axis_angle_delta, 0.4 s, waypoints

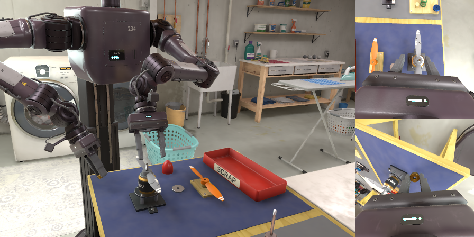R 342 -233 926, 48 27 -84, -88 7 -47, 25. L 478 -139 1010, 52 -24 -82, -42 -91 0, 54. Camera 1066 -602 1366, -69 66 -31, 68 73 3

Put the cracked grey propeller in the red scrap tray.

right position: 0.0 0.0 0.0; rotation: -0.25 -0.19 -0.95 0.1; gripper: 0.0
left position: -0.2 -1.7 -0.6; rotation: -0.04 0.00 1.00 1.2
